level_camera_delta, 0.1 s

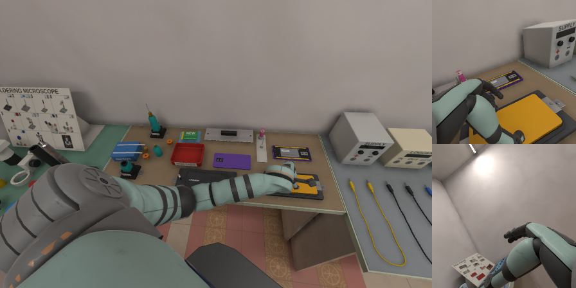R 472 500 -107, 55 -8 83, 76 -36 -54, 81, tips 13 -10 103, 18 89 104, 3 90 105. L 269 596 333, 52 85 -6, -12 0 -99, 44, tips 13 -1 100, 13 -78 101, 5 -37 63. Base. Head 37 45. Camera 658, -4 76 65, 100 5 0

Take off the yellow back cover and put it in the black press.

R500500500 L500503500500500500501t500500500i500500500m500501500 B500500500 E499500
